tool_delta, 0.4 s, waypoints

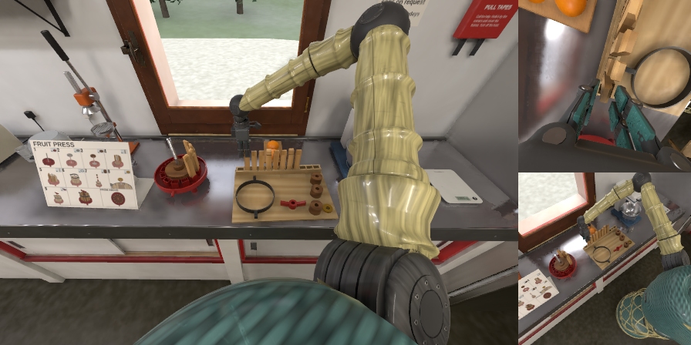R -72 598 740, 1 100 1, 4 1 -100, 28. Base. Head -40 45. Camera 752, 0 71 71, 100 0 0

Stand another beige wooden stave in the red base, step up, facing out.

R500499500500500500474 B500500500 E500500
